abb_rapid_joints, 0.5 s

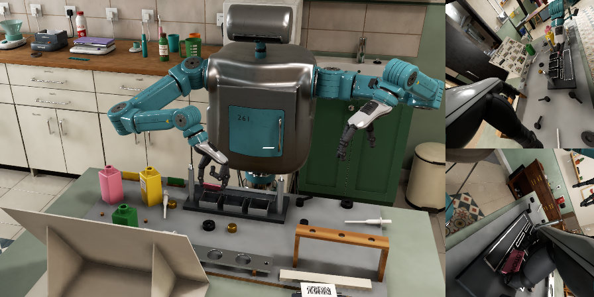R joints 72 43 -65 125 68 -69 -20, 442 -81 67, 32 -7 -95, 1 100 -7, 33, tips 15 14 124, 16 79 125, 6 44 64. L joints 108 76 -69 107 108 -80 -11, 466 330 254, 0 0 -100, -70 71 0, 96, tips 15 12 123, 21 -106 124, 4 -106 125. Torso joints 243. Base. Camera 1622 247 834, -86 -21 -46, -24 97 0
T_ROB_R: MoveAbsJ [71.6,42.8,-64.6,125.4,68.0,-69.2,-20.3], vmax, fine, tool0;
T_ROB_R: g_MoveTo 32.8;
T_ROB_R: Set_thumb [15.2,13.9,124.4];
T_ROB_R: Set_index [15.6,79.3,125.3];
T_ROB_R: Set_middle [6.4,44.0,63.6];
T_ROB_L: MoveAbsJ [107.6,76.3,-69.0,107.0,107.7,-79.9,-10.7], vmax, fine, tool0;
T_ROB_L: g_MoveTo 96.0;
T_ROB_L: Set_thumb [15.2,12.0,123.1];
T_ROB_L: Set_index [21.2,-105.7,124.2];
T_ROB_L: Set_middle [4.1,-106.2,125.3];
Set_torso [242.5];
Set_base [0.0,0.0,0.0];

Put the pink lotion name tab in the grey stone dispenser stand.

T_ROB_R: MoveAbsJ [71.2,42.5,-64.8,125.6,66.4,-68.7,-20.1], vmax, fine, tool0;
T_ROB_R: g_MoveTo 17.9;
T_ROB_R: Set_thumb [16.1,28.7,122.5];
T_ROB_R: Set_index [16.0,64.3,123.3];
T_ROB_R: Set_middle [6.4,44.7,63.1];
